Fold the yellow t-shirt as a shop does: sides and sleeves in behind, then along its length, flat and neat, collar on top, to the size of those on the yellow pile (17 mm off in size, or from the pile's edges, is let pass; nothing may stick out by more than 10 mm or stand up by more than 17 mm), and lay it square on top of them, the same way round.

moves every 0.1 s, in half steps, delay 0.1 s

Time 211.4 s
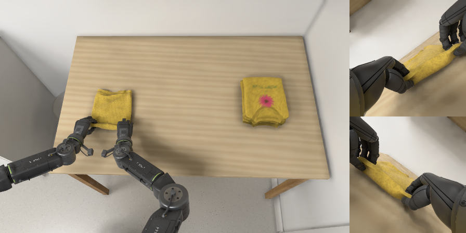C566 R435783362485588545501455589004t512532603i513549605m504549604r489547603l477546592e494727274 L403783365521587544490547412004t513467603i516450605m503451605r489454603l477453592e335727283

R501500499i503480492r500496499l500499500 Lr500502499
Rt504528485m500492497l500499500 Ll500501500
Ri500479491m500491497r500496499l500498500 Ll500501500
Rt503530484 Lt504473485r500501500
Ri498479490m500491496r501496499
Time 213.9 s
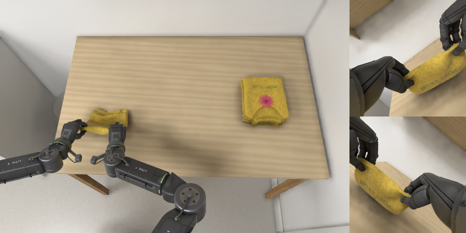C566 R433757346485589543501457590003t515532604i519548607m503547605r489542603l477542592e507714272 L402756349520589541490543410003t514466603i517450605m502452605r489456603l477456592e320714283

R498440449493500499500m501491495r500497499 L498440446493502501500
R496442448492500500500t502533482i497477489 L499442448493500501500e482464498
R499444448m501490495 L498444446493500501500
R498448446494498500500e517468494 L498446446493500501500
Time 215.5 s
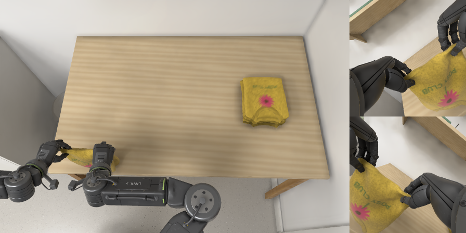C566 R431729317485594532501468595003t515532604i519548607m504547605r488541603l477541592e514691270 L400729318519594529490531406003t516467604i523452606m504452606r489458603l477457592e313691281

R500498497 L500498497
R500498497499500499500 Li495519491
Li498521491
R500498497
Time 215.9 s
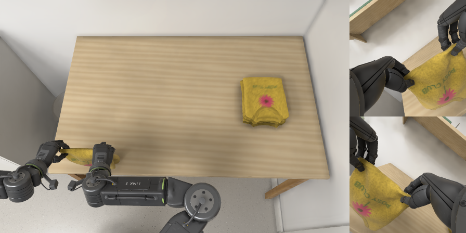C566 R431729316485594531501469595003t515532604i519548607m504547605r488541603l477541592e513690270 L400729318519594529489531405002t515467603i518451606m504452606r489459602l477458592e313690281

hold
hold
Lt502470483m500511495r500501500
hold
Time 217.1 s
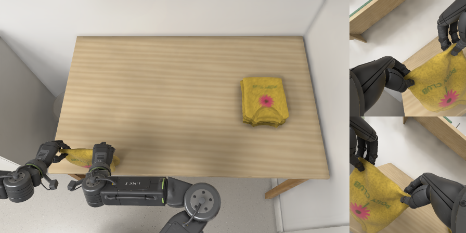C566 R432729316485594531501469595003t515532604i519548607m504547605r488541603l477541592e513690270 L400729318519594529489531405002t515467603i519451606m503452606r489460603l477458592e313690281

hold
hold
hold
hold
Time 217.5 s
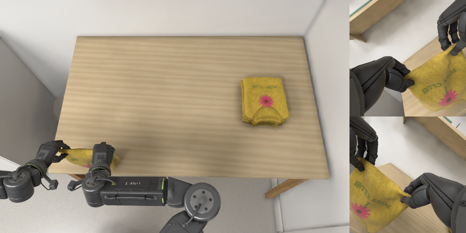C566 R432729316485594531501469595003t515532604i519548607m504547605r488541603l477541592e513690270 L400729318519594529489531405002t515467603i519451606m503452606r489460603l477458592e313690281

hold
hold
B493500500
B479500500
B465500500
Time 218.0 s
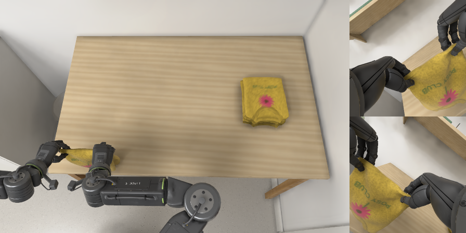C566 R431730316485594530501470595003t515532604i519548607m504547605r488541603l477541592e513690266 L400730317519594528489530405002t515467603i519451606m503452606r489460603l477458592e313690277

B460500500
B465500500
B479500500
hold
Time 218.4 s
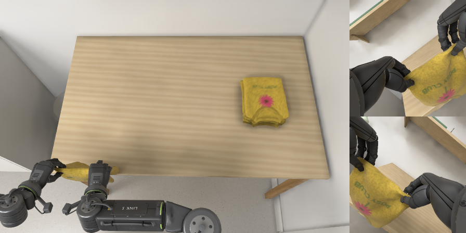C566 R430728297485594532501468595003t515532604i519548607m504547605r489541603l477541592e512690252 L399728299519594530489532406002t515467603i519451606m503452606r489460603l477458592e312690263

hold
hold
hold
hold
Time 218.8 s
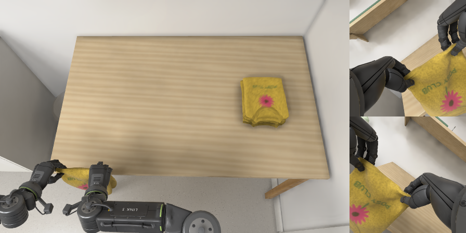C566 R431730300485594530501470595003t515532604i519548607m504547605r489541603l477541592e512690252 L399730302519594528489530405002t515467603i519451606m503452606r489460603l477458592e312690263

hold
hold
hold
hold
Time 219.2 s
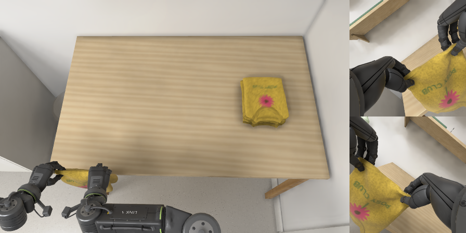C566 R431729299485594531501469595003t515532604i519548607m504547605r489541603l477541592e512690252 L399729300519594529489531405002t515467603i519451606m503452606r489460603l477458592e312690263

hold
hold
hold
hold
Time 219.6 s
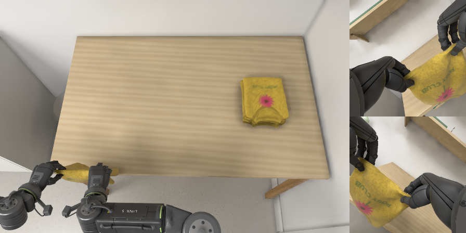C566 R431729299485594531501469595003t515532604i519548607m504547605r489541603l477541592e512690252 L399729300519594529489531406002t515467603i519451606m503452606r489460603l477458592e312690263

hold
hold
hold
hold
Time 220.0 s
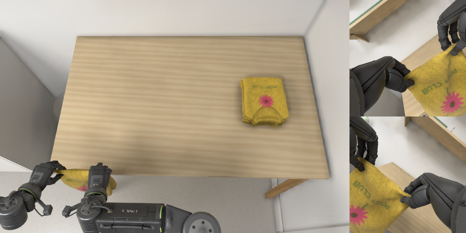C566 R431729299485594531501469595003t515532604i519548607m504547605r489541603l477541592e512690252 L399729301519594529489531405002t515467603i519451606m503452606r489460603l477458592e312690263

hold
R500510497 L500510497
R499522499499500501500e499500501 L500522497499500499500e504500501
R500532500e499494501 L499532499e504494501
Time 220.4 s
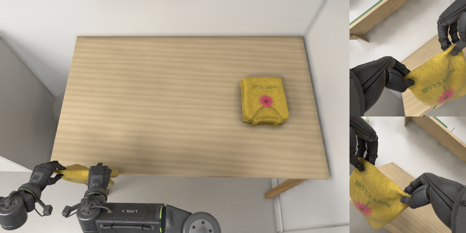C566 R431730299485594531501469595003t515532604i519548607m504547605r489541603l477541592e512691252 L399730300519594529489531405002t515467603i519451606m503452606r489460603l477458592e312691263

R500536500496500501500e499486501 L500534500496500499500e503486503
R500536500496498501500e496484501 L500536500e504486504
R500536500494498503500e497494503 L500536500494500500500e506494503
R501534501494500503500 L500534500494500500500e504502504
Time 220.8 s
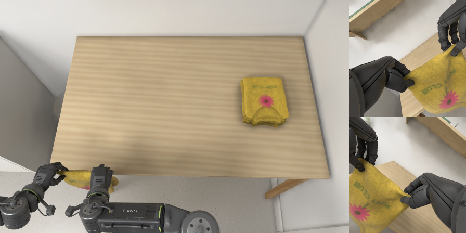C566 R430736299484594529500471596003t515532604i519548607m504547605r489541603l477541592e512689253 L399736301520594527490529405002t515467603i519451606m503452606r489460603l477458592e313689264

R501532501493500501500 L500532500493500499500
R500528503493500501500 L500528500493500499500
R500524506492500500500 L499526504492500500500
R501520516490500501500 L498520513490500501500
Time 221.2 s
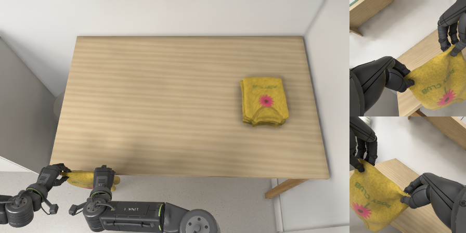C566 R430741300483595525501475597003t515532604i519548607m504547605r489541603l477541592e511690253 L399741301520595523490525404002t515467603i519451606m503452606r489460603l477458592e313691264

R503516525489500500500 L501516524490500501500
R503512540489500500500 L501512538487500501500m501512494
R502510548486500500500 L502510548487500501500
R502508557486500500500 L502508557487500501500
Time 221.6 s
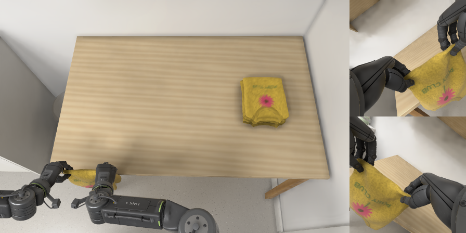C566 R431745304483597519501481598003t515531604i519548607m504547605r489541603l477541592e510691254 L399745305519597516489519402002t515467603i519452606m504452606r489460603l477458592e315691265

R502510559486500500500 L504510561487500501500
R504512561487500501500 L502512559487500501500
R504516558489500500500 L502516557487500501500
R504518558489500500500 L502518557489500500500
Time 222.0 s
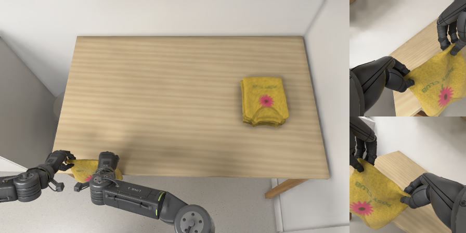C566 R431747314483598510501490599003t515531604i519548607m504546605r489541603l477541592e507691257 L400747315518598509489511401002t515467603i519452606m504452606r489460602l477458592e318691267

R502522557489500500500 L502522557489500500500
R502524557489500500500 L504524558489500500500
R502526557490500501500 L502528557490500501500
R504528555492500500500 L504528555490500501500
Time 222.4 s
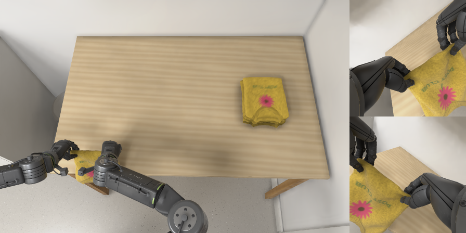C566 R432751324483598503500497600003t515531605i519547607m504546605r489541603l477541592e502693260 L400751325518598501489503401002t515467603i519452606m504452606r489460602l477458592e323693270

R502528554492500500500 L502528554492500500500
R504530550492500500500r501498499 L502530551492500500500
R504530547492502500500 L502530548492500500500
R501532544492500500500 L502530545493500501500e545514517
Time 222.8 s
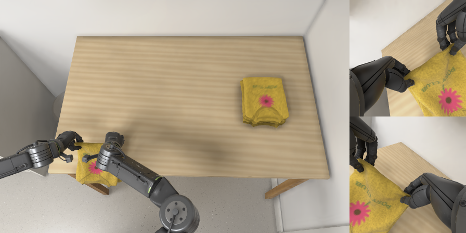C566 R432756333483598497500503600003t515531605i519547606m504546605r489541603l477541592e496696263 L401756334517598495489497401002t515467603i519452606m504452606r489460602l477458592e329696272

R501532541492502500500e456516518 L501532541493500501500
R503532540494500500500e459520518 L501532538493500501500
R503532537494500500500e457524517 L501532535
R501534533494500500500e457528514 L503534534494500500500
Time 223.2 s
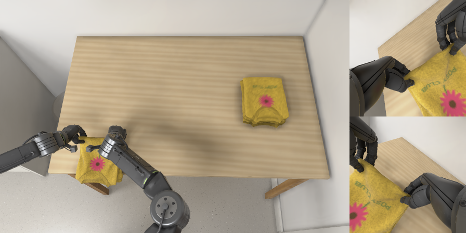C566 R433762340483598492500508600003t515531605i519547606m504546605r489541603l477541592e490699266 L401762342516598490489492401002t514467603i519452606m504452606r489460602l477458592e336699275

R501532533494500500500 L501532533494498500500
R503532528494500500500 L503532528
R503532525 L503532525496500501500
R501528524497502500500 L501528524496500501500
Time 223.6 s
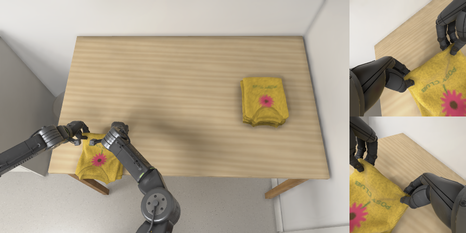C566 R433767345483598488500512599003t515531605i519547606m504546605r489541603l477541592e485702268 L402767347516598487489489401002t514467603i519452606m504452606r489460602l477458592e341702276

R500526520497502500500 L500526520
R501516513 L500518511
R499508504
hold
